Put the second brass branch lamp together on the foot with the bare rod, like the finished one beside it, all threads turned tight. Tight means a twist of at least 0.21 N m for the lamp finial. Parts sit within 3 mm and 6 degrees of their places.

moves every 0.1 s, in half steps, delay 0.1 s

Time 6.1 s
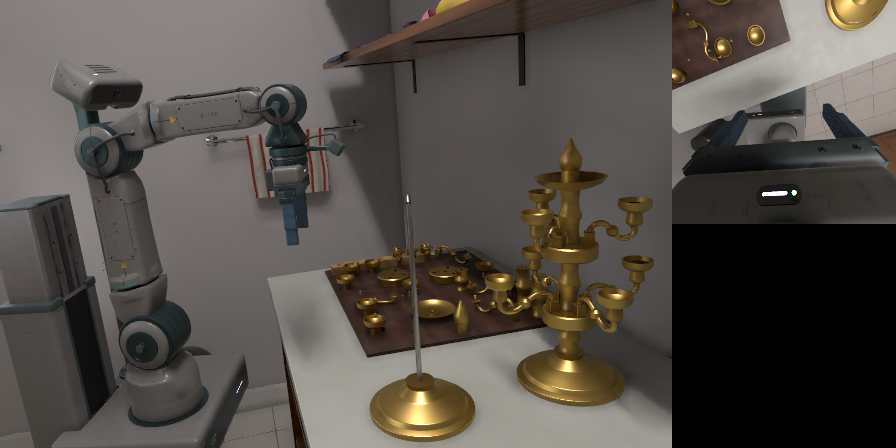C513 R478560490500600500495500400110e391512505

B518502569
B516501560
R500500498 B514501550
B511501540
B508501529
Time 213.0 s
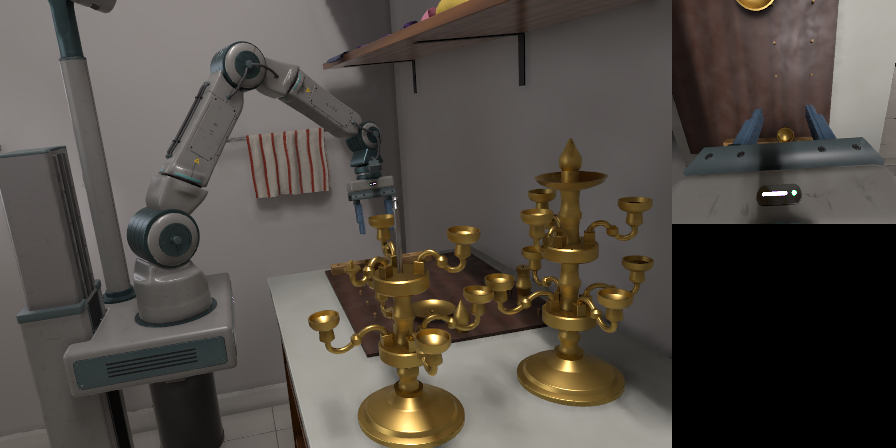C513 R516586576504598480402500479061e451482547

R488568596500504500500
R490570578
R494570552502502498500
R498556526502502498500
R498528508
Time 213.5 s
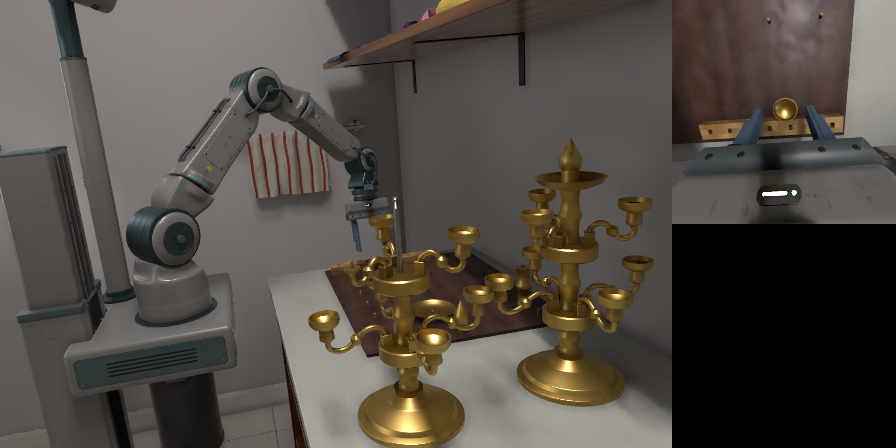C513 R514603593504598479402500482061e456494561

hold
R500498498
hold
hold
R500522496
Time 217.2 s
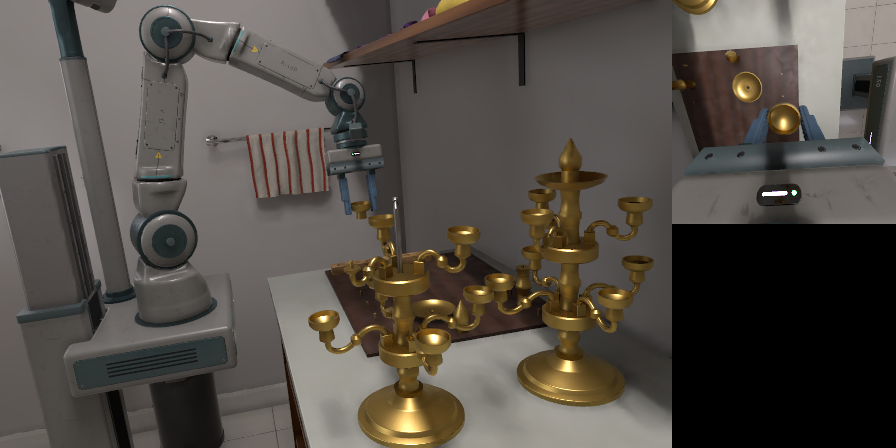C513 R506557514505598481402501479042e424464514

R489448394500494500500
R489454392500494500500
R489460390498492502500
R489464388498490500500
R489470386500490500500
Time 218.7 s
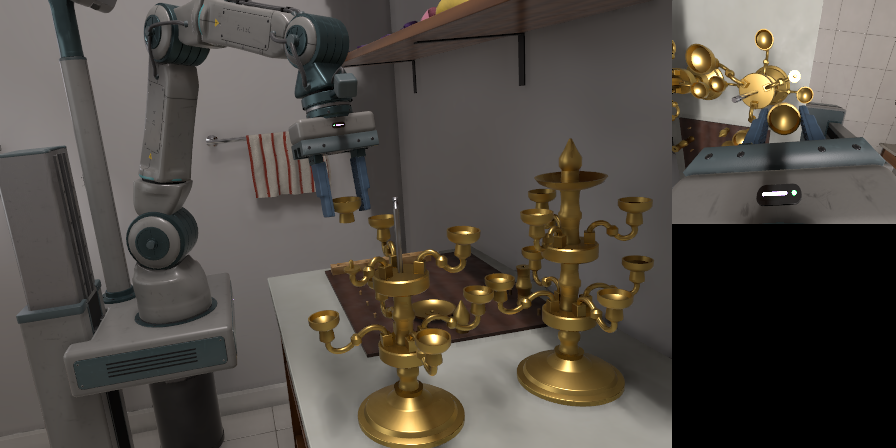C513 R499539428508598482408501461042e434466501

R512524426498498500500
R512518460
hold
hold
hold
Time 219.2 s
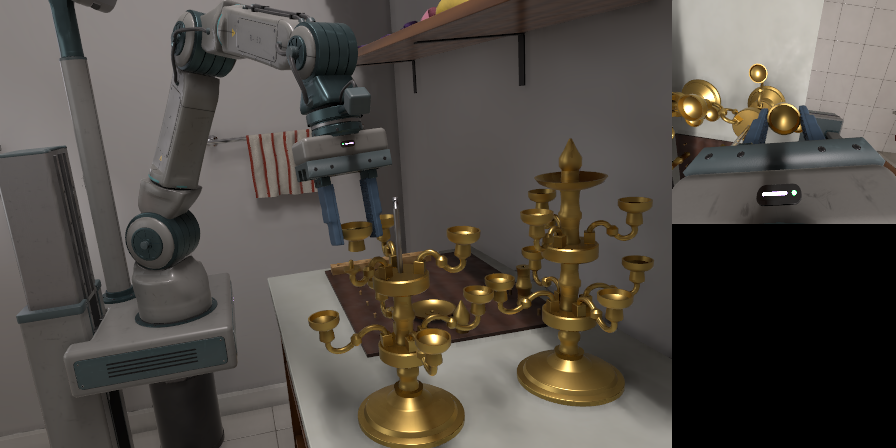C513 R502544412509598481408500460042e446472493

hold
hold
R492510516504500496500
R486520528506500494500
R486522524506500496500
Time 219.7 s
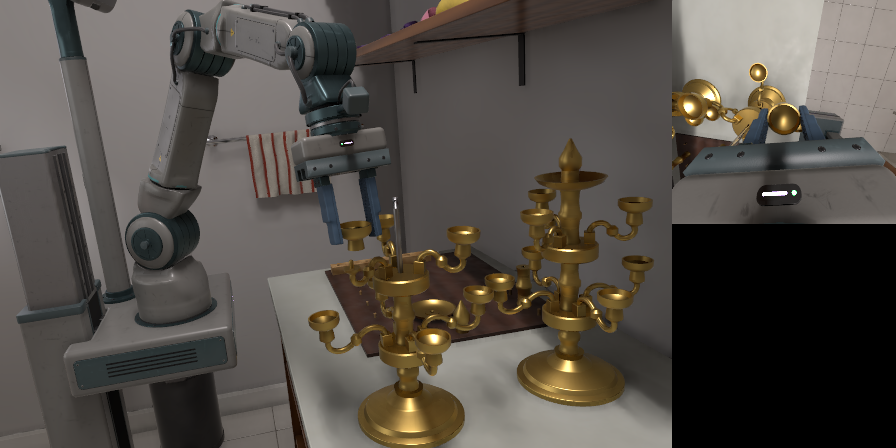C513 R501544413510598482408502460042e445471494

R494518512
R502518502
R502516500
R500516500
R500516500
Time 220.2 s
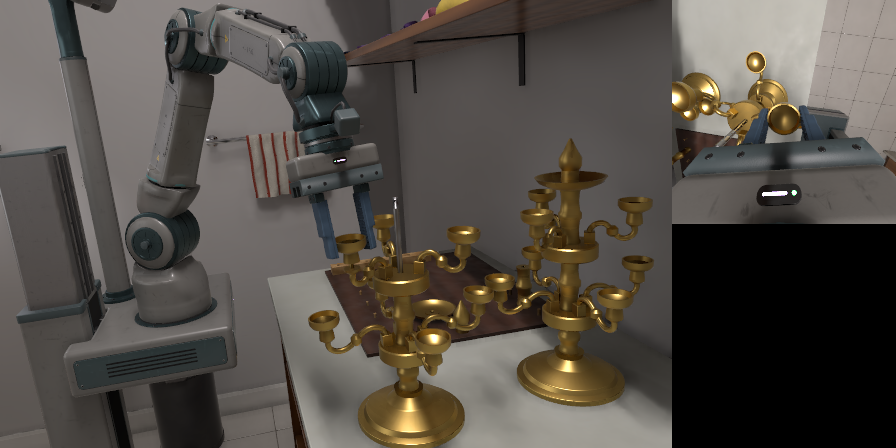C513 R499549416511598484408504460042e443470495

R500512500
hold
hold
hold
R502502502500500500518
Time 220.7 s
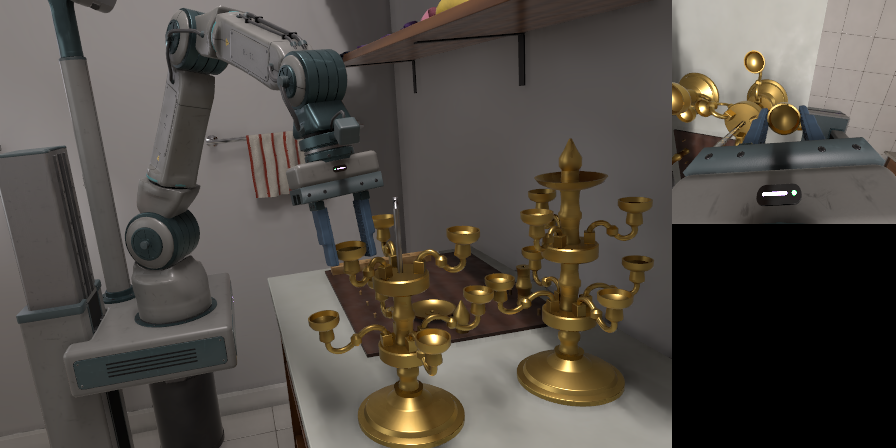C513 R499551416512598484408504460042e443470494

hold
hold
hold
R496484502500498500500
R494454506
R498428520500496498500
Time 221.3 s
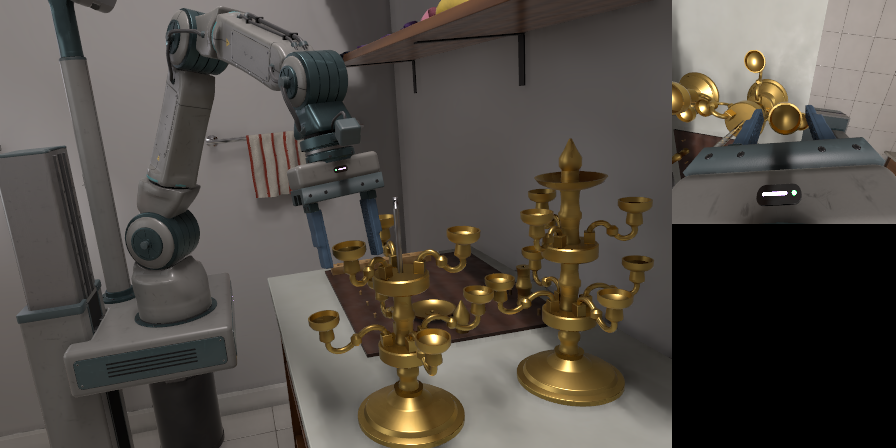C513 R499550416512598484409504459060e442470495

R510414538500494498500
R530426558500492498500
R554452574498490498500
R570480584498488496500
R576496588500484496500
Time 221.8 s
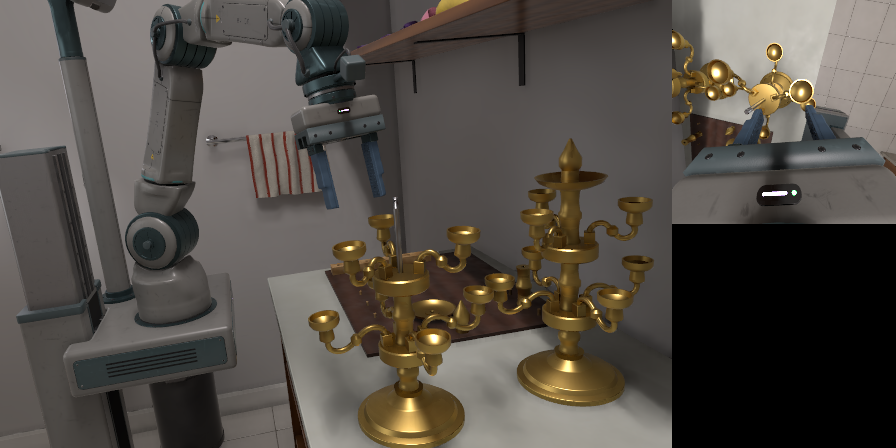C513 R505534427514598484411506454060e436467499

R578506586500482496500
R580512584498480494500
R580518586496478492500
R578520586496474492500
R578524584496472492500
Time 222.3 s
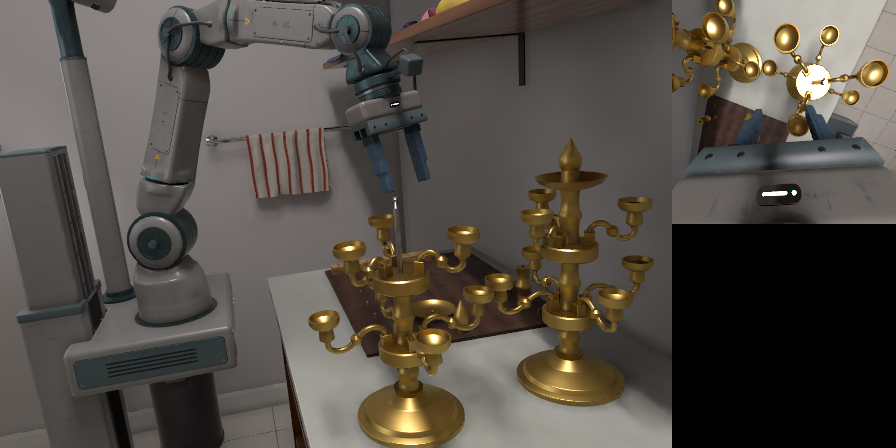C513 R526535451522596485421509439060e439468505

R580528582496470490500
R578532582494470490500
R576536580492470490500
R574542580492468490500
R574548576492468490500
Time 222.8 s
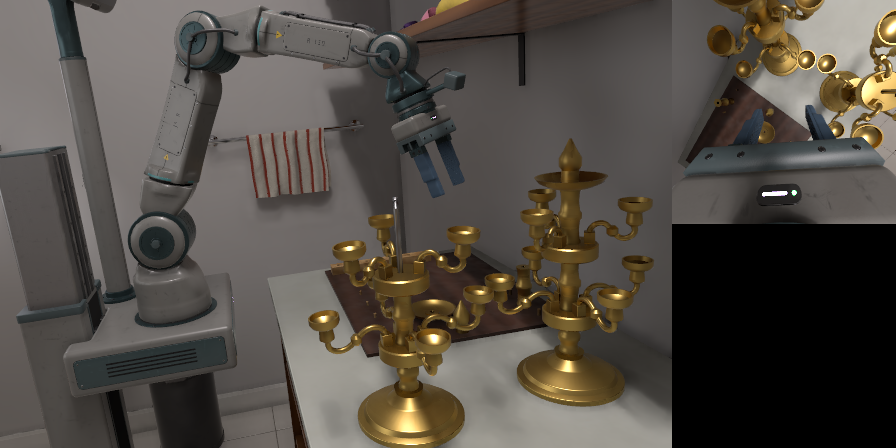C513 R546543472533594487441510420060e447471510

R572552574490470490500
R570554574490472488500
R568558574490474490500
R566560572492476490500
R568562572492480492500
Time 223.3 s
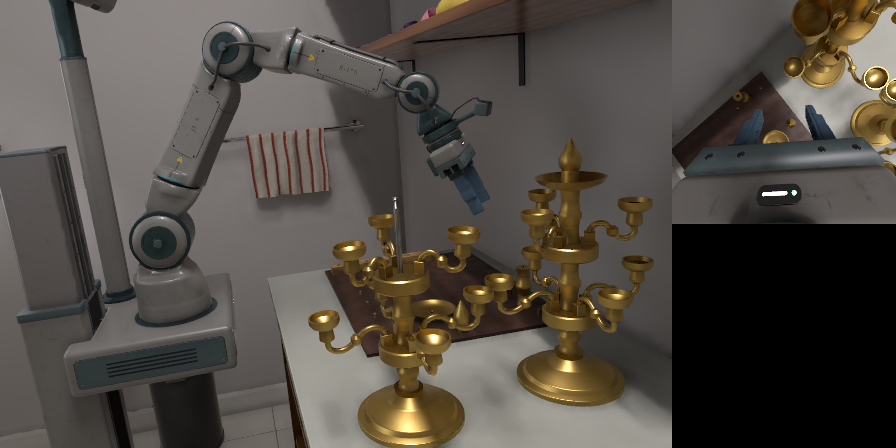C513 R562556489543590489462507408060e456475514

R568562572492482492500
R566562572494484494500
R564566568494486494500
R562568566494488494500
R560574566496490496500
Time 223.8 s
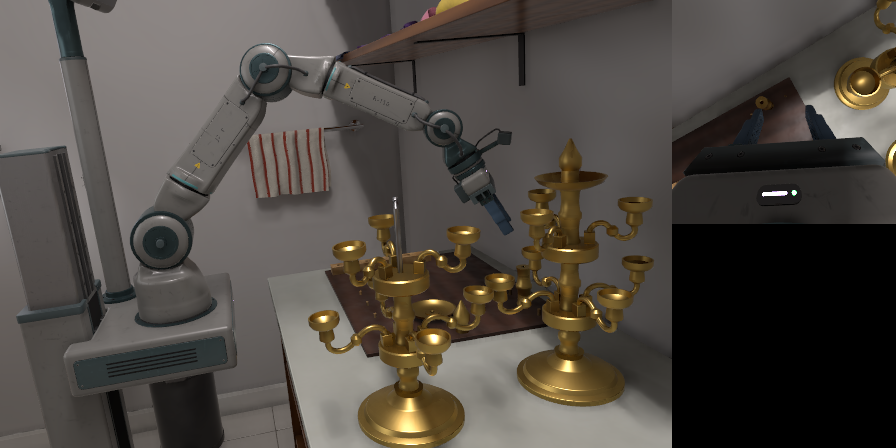C513 R581574509550586491478502402060e473489522

R548574554496492496500
R532572532498494496500
R514552516
R504526504
hold
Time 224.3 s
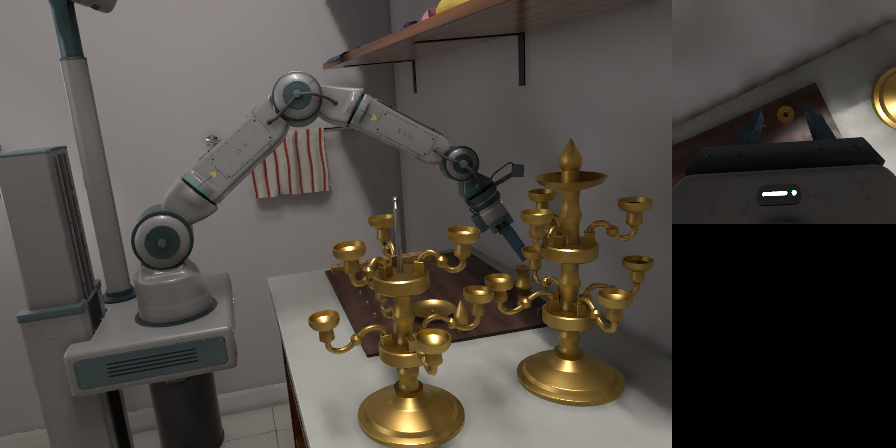C513 R590590519552585492483501401060e481499527

hold
hold
hold
R500520498498500500489
R502544496
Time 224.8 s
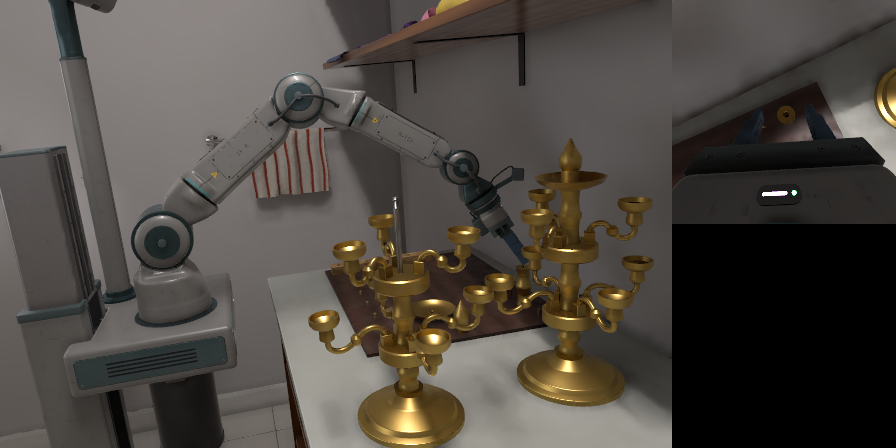C513 R590590519553585492483501401060e481499527

R504560496
R506560494
R506552496
R506546500
R504536500
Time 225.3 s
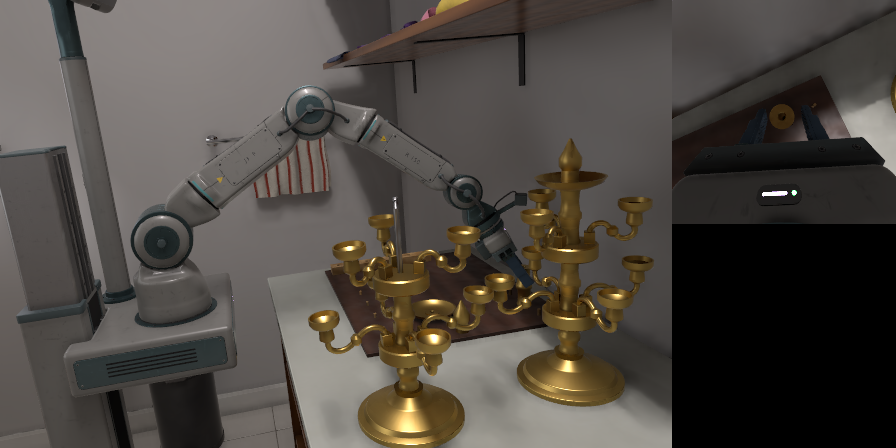C513 R591605518552585491483500401049e487507527

R504528500
R502516498
hold
hold
hold
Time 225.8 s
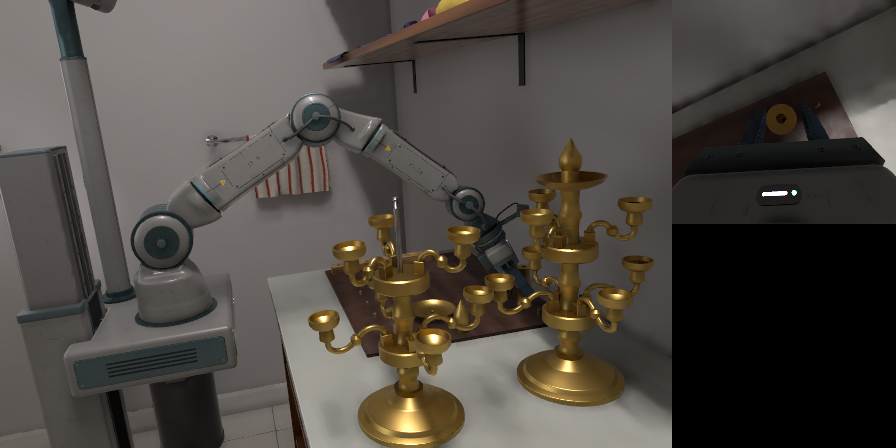C513 R592609518553585491483500401049e488510527

R500500500500500500460
R500500500500500500460
R500500500500500500470
hold
R500494500
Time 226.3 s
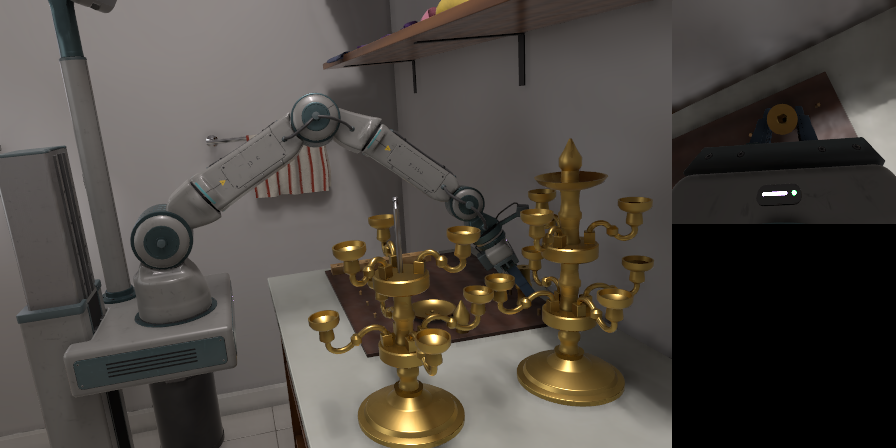C513 R592609518553585491483500401030e488510527

R498468498
R496434494
R482406478
R464400458500502500500
R452404442500504500500
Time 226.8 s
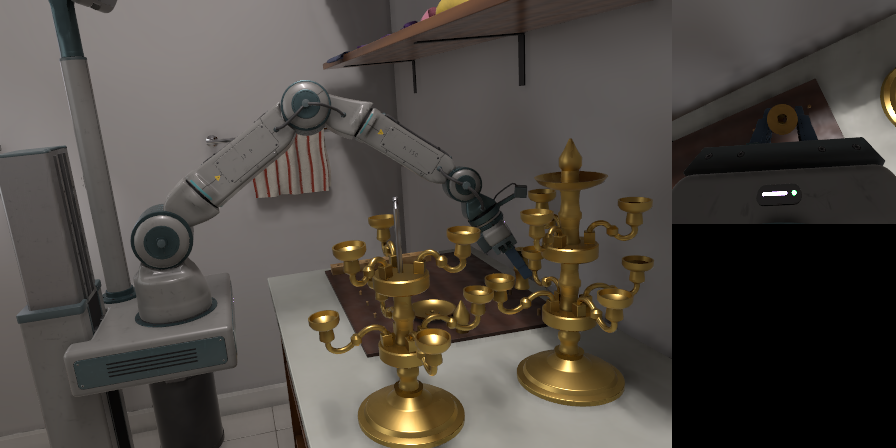C513 R588594514552585491483500401030e482499524

R444412434500506500500
R440420430500506500500
R438424428500506502500
R438426426500506502500
R438428426500508500500
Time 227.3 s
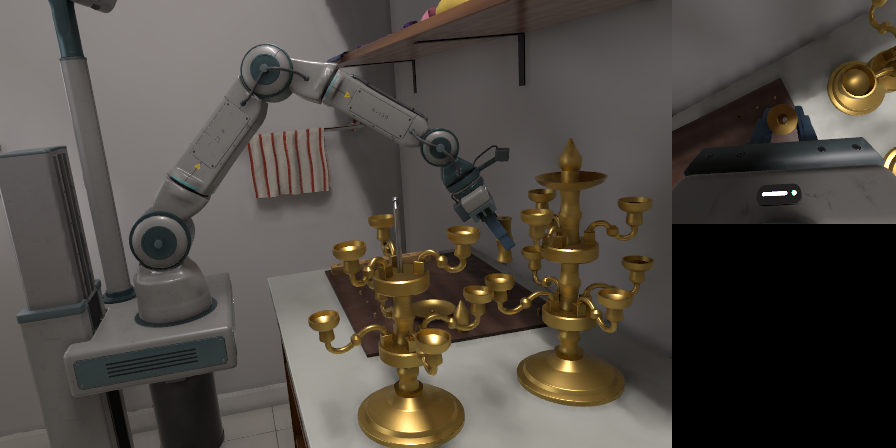C513 R573574496551585488478500402030e466482515

R438428424500510500500
R436426424500510500500
R438426424500510500500
R438428424500512500500
R438428424498512500500
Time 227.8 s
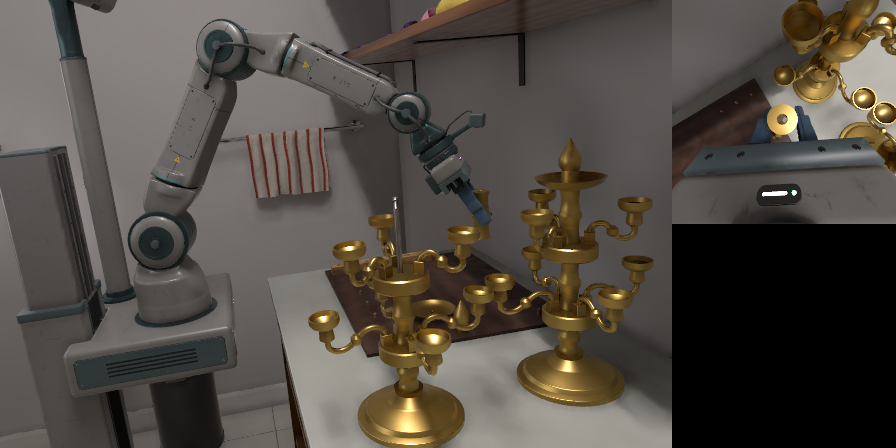C513 R558556477550585484469500405030e450472509

R438428424498510498500
R436426426500510498500
R436428426500510500500
R438428426500508500500
R438428424500508500500
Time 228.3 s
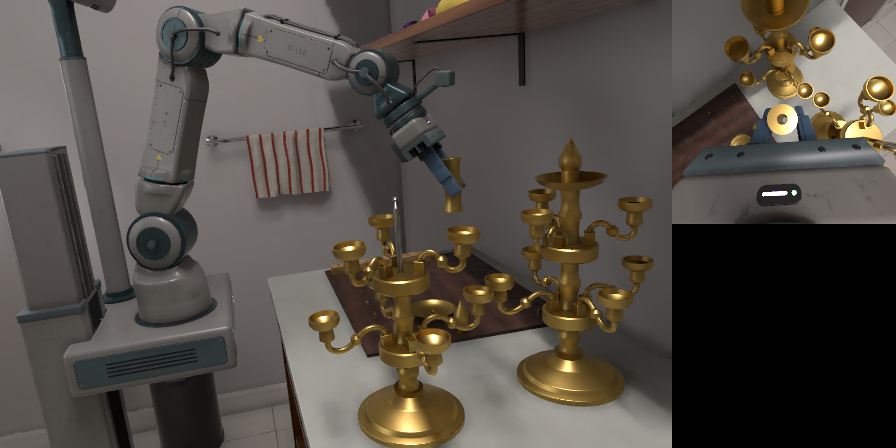C513 R542538458550584479462500408030e435466505

R434430422500508500500
R434432424
R434440422498504498500
R432450420
R438470426500504500500
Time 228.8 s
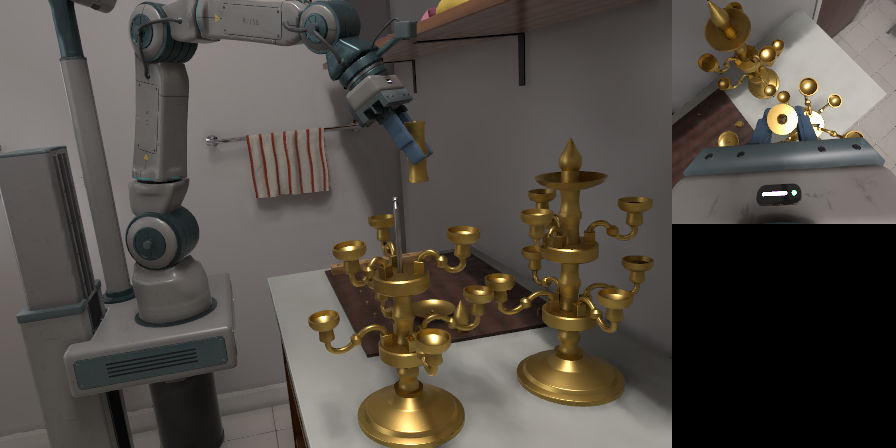C513 R525522438549584477458500409030e425464502

R448490440
R472502466
R488500488
R498498500
hold
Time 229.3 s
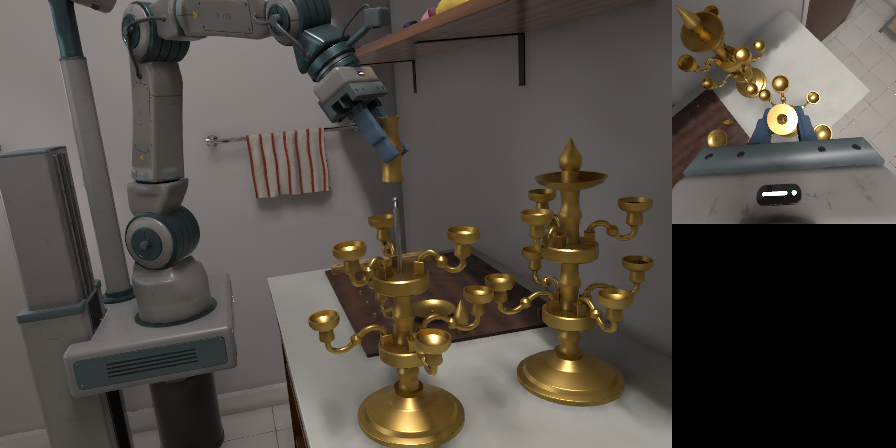C513 R518521430549584477456500410030e423464501

R500500500
R502510500
R502522500
R502524500
R500518500
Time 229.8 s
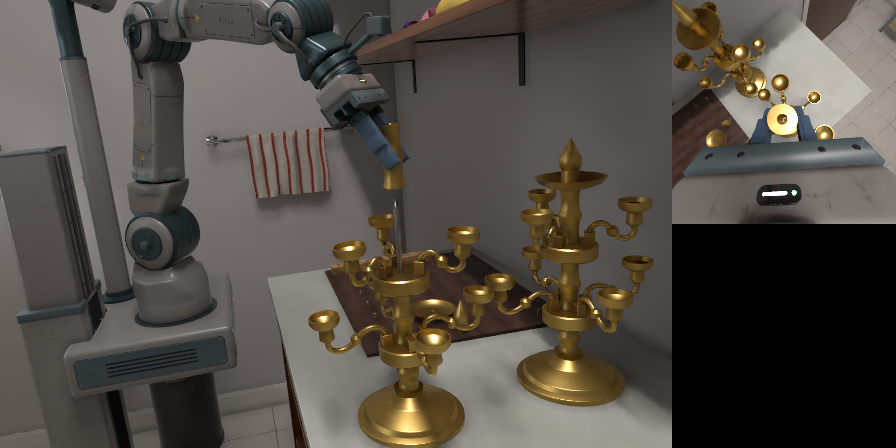C513 R519525429548584477456500410030e424464501

R498518500
R498522500
R500524500
R500524500
R500516500
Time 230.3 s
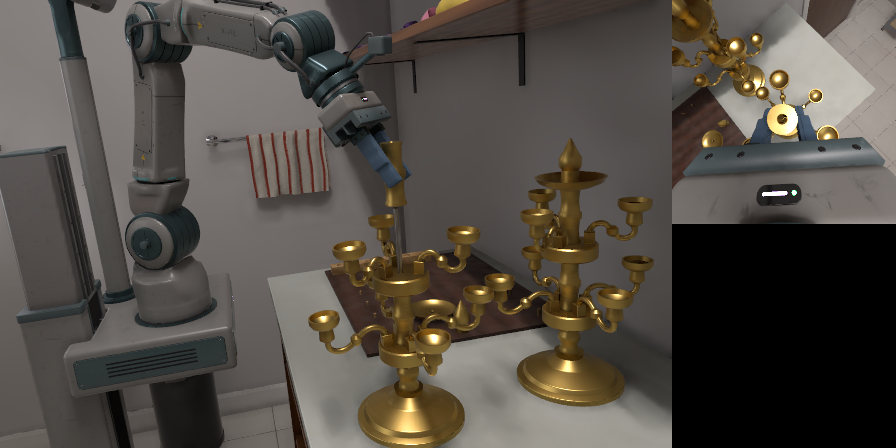C513 R519531429549584477456500410030e425464500

hold
hold
hold
R500522500
R500548500
R500572500
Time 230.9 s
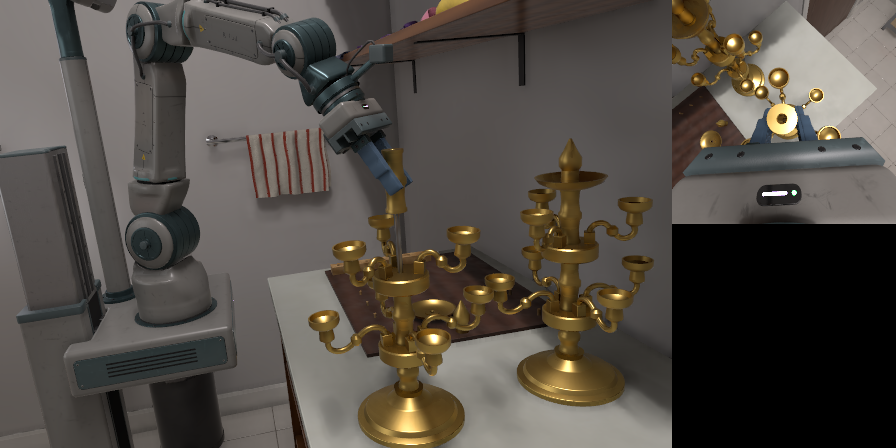C513 R518535429548584477456500410030e427465500

R500576500
R502570500
R502554500
R500538500
R500526500
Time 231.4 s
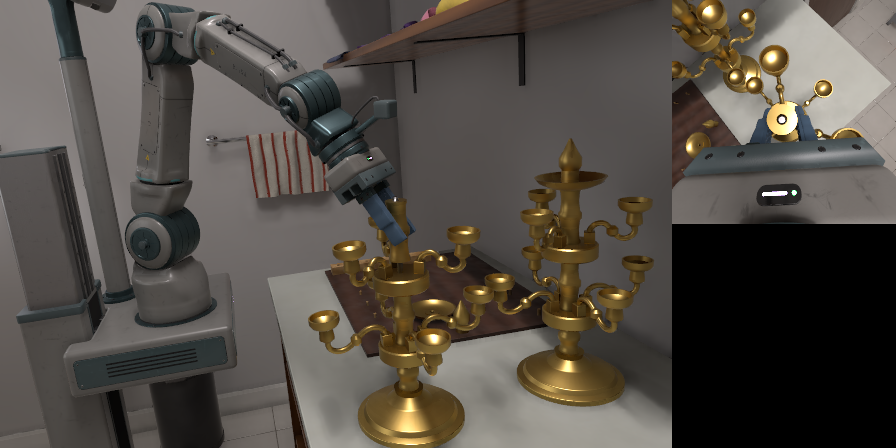C513 R519551429549584476456500410030e431466498

R500512500
hold
hold
R500502500500500500520
hold
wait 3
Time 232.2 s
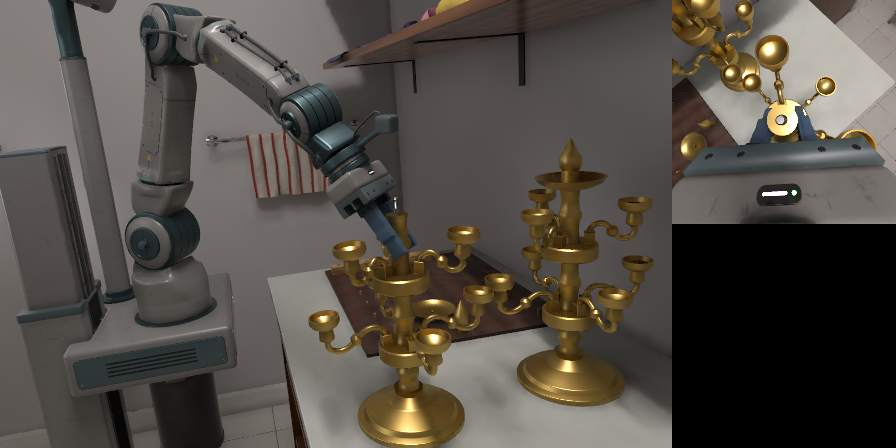C513 R519554429548584476456500410032e432466497

hold
R492484504
R476460512
R464434526
R460418544500500502500
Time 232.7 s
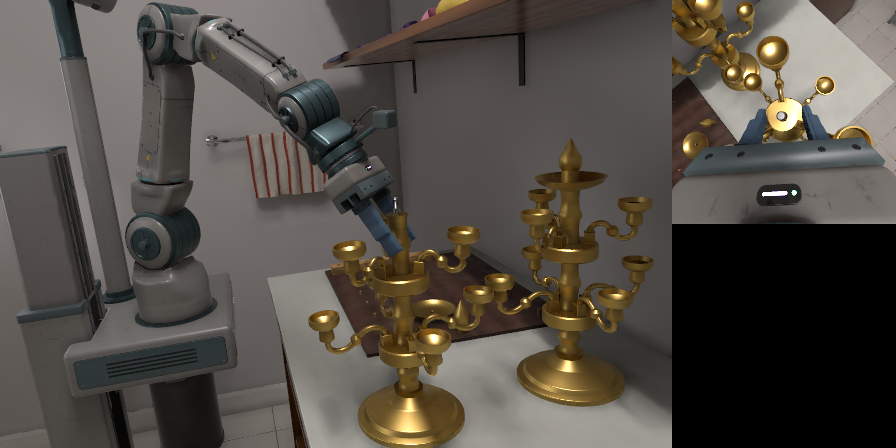C513 R517551430548584476456500410050e429465498

R474426566502498506500
R500446588502498506500
R525478602504498508500
R539506608504498508500
R543532604504498510500
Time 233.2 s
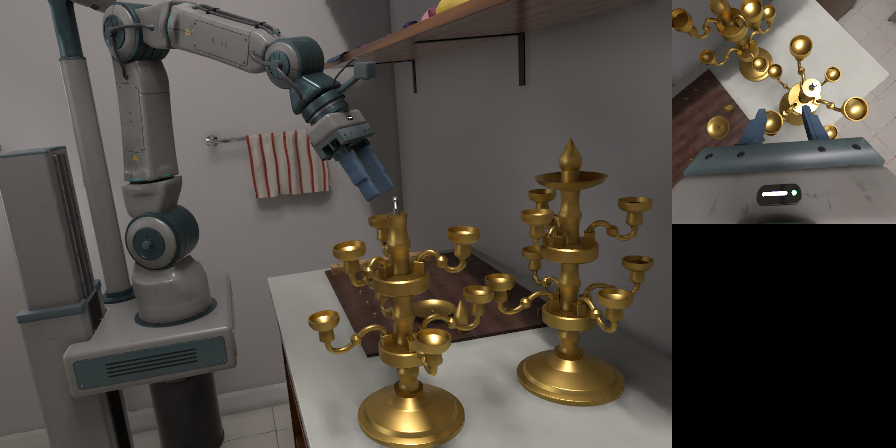C513 R514536451545587479458500409050e414463505

R542550598504496512500
R540564592506496512500
R536574586506496512500
R534580582506494512500
R532584580506494514500
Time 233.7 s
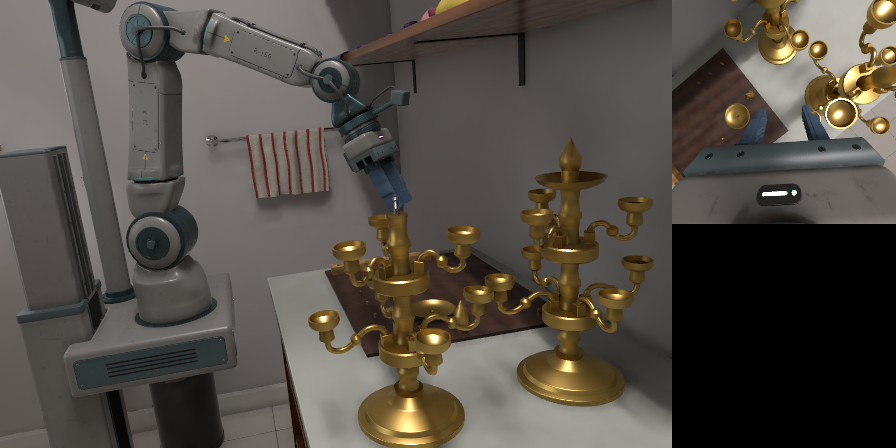C513 R524551475536592483460499408050e426464507

R532586578506496514500
R530586574506496512500
R530586574506496512500
R530586574506496510500
R530588574506496508500
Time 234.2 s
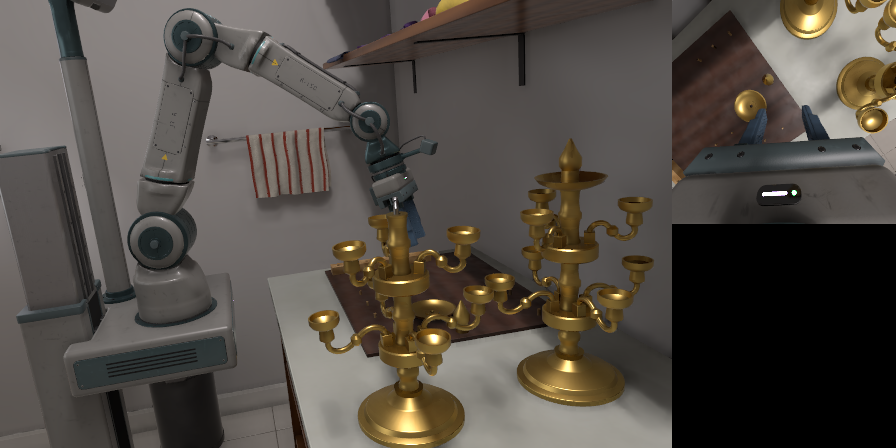C513 R532573494526596489464499407050e445470511

R528590572504496508500
R528590568502498506500
R528592566502498504500
R522590554504498502500
R516582534502498502500
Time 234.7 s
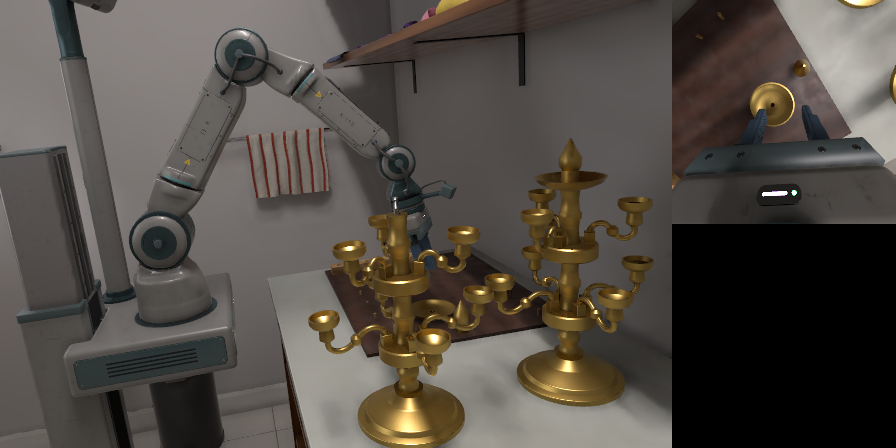C513 R539596512521598492466499406050e463481518

R508560516
R502528506
hold
R498498498
hold
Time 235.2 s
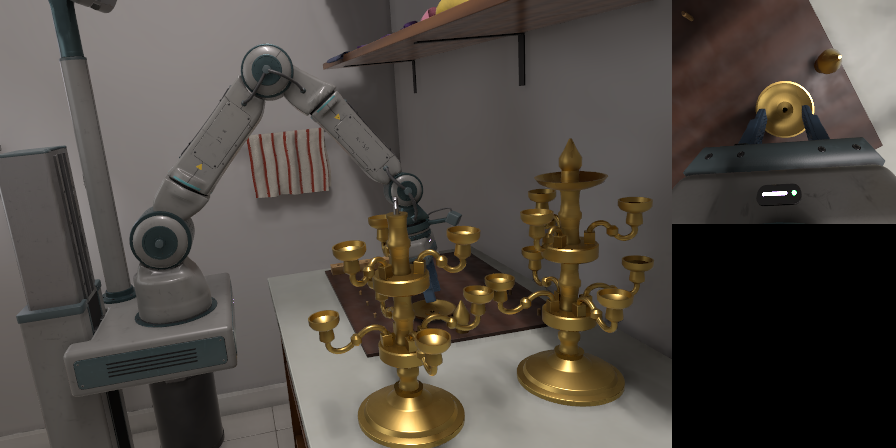C513 R540606515520598493467500406050e468485519

R500500500502500500540
R500498500502500500540
R500498500500500500540
R500500500500500500519
hold
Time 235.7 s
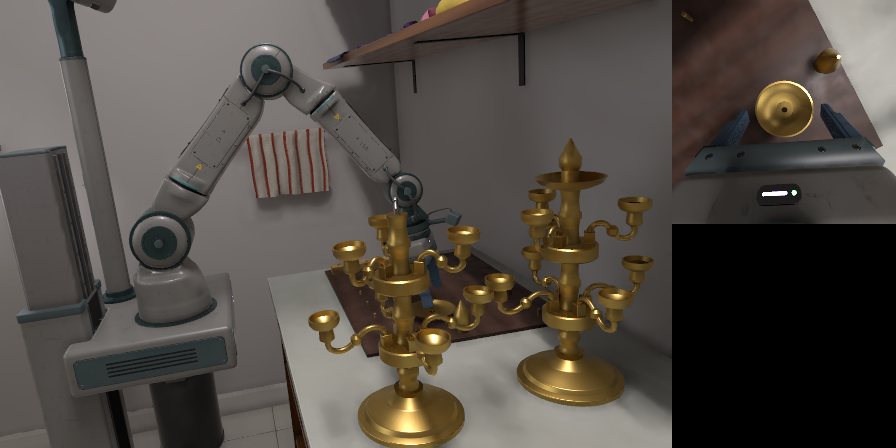C513 R540606515520598493467500406109e468484519

hold
R498512500
R498534502
R498548500
R500546500
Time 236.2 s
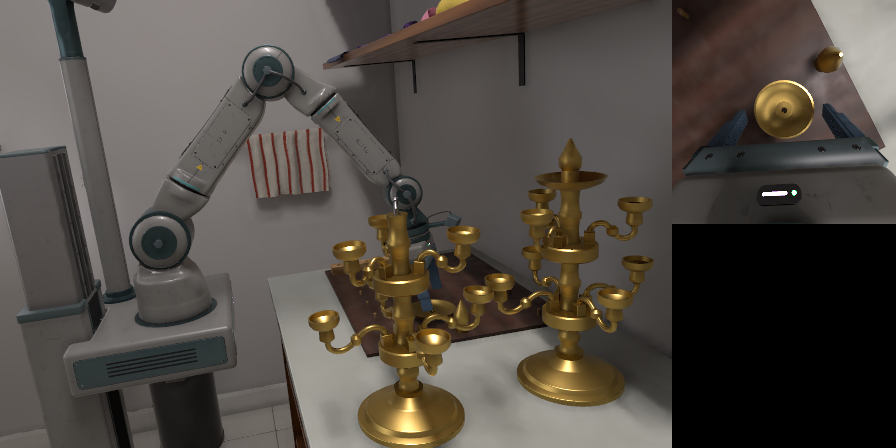C513 R540610515520598493467500406109e471487519

R500530500
R500514500
hold
hold
R500500500500500500460
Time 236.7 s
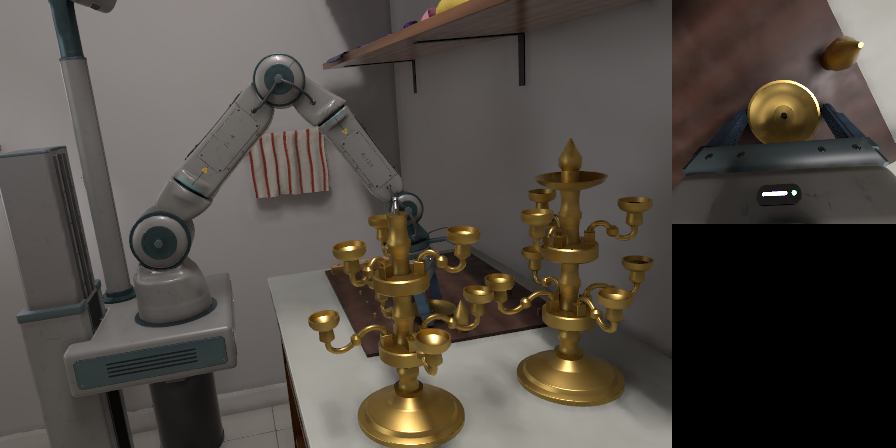C513 R540615515520598493467500406109e473489520

R500500500500500500460
R500500500500500500460
R500500500500500500490
R500494500500500500490
R500468498500500500490
R498434496
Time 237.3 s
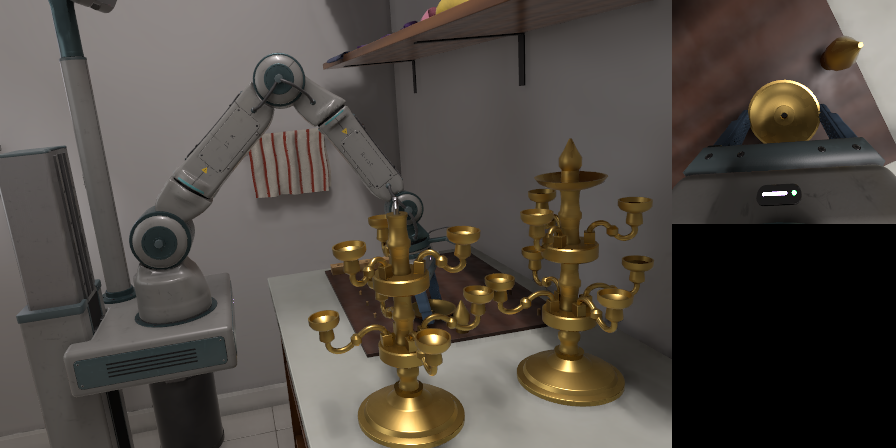C513 R540615515520598493467500406096e473489520

R496406482500500500500
R494392466
R494390450
R490394442
R488400438
